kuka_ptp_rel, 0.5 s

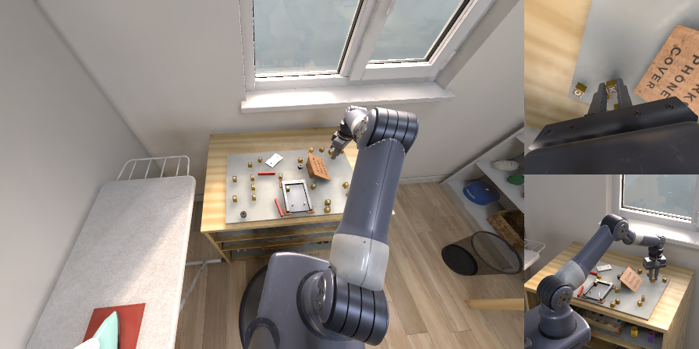R joints 2 66 49 0 65 117, 671 -18 49, 0 0 -100, -88 48 0, 19. Torso joints 509. Base. Head 15 55. Camera 12 172 724, 55 15 -82, 26 -97 0

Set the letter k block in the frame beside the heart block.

PTP_REL {A1 -3.26, A2 -12.58, A3 12.91, A4 -0.07, A5 -0.35, A6 -6.56}
GRIP(10.4)
